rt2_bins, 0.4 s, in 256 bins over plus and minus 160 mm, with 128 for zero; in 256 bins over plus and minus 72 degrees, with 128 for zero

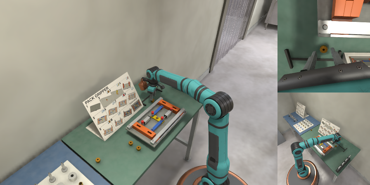R 711 -181 54, 0 0 -100, -25 97 0, 46. Base. Camera -21 850 1130, 50 -59 -63, -77 -63 -2

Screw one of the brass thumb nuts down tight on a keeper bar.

0 129 128 108 128 128 128 148 128 128 128
